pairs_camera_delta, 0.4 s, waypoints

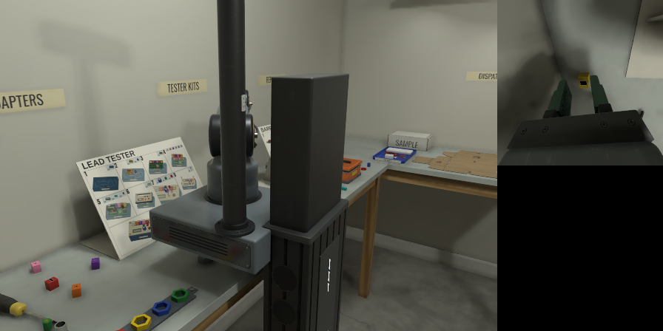R -50 18 1677, -2 85 52, 82 31 -47, 34. Base. Camera 540, -1 -96 -28

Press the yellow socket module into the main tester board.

position x=-2 y=+20 z=+5 rotation rx=+0.0 ry=+0.5 rz=+0.1
